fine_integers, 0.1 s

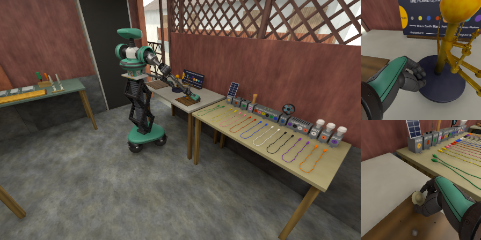R 311 -690 826, 55 11 -83, 18 -98 0, 24, tips 15 20 124, 15 74 125, 6 44 67, -10 41 59, -22 40 53. L 454 -198 841, 14 -52 -85, -97 -26 0, 6, tips 15 -36 124, 24 -57 125, 6 -58 125, -10 -41 66, -22 -39 60. Base. Camera -1255 -1616 1659, 68 51 -53, 60 -80 -1
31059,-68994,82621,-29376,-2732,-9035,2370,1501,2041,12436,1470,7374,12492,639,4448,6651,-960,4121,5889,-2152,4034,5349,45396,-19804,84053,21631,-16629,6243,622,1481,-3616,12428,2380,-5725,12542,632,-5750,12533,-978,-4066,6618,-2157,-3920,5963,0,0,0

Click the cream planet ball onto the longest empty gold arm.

31234,-69047,83776,-29400,-3012,-8863,879,1527,2522,12372,1549,6954,12470,640,4452,6638,-965,4131,5871,-2128,4040,5331,45337,-19560,82802,21706,-16555,6028,1245,1534,-3608,12499,2406,-5703,12602,630,-7041,13120,-979,-4067,6627,-2118,-3921,6010,2,4,2
